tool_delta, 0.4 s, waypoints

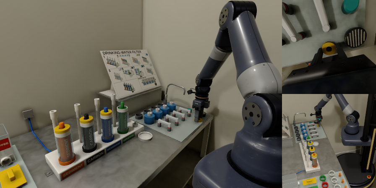R 337 403 804, 0 100 0, 67 0 74, 45. Base. Camera 418, 0 31 95, 100 -1 0

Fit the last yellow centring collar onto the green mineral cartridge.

R512450459500500500490 B500500500
